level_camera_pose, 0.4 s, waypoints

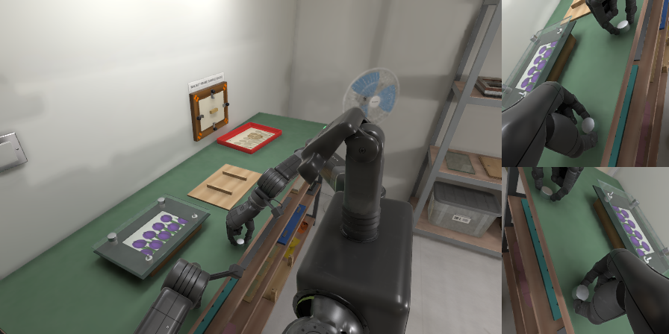R -28 637 630, 0 100 0, -96 0 -26, 9, tips 15 28 124, 15 62 125, 6 43 71, -10 41 63, -21 39 58. L -132 637 435, 0 100 0, 30 0 -96, 10, tips 15 -28 124, 15 -64 125, 7 -43 73, -10 -40 65, -21 -39 59. Base. Camera 652, 1 50 87, 100 -1 0
R493659407500600500404500474009t500500500i500500500m500500500r500500500l500500500 L467659359500600500530500404010t500500500i500500500m500500500r500500500l500500500 B500500500

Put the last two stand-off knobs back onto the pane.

R493658407500600500404500474000t502511497i502489496m500500497r500500496l500500497 L467658359500600500531500405000t501489497i502510497m500500495r500500495l501500496
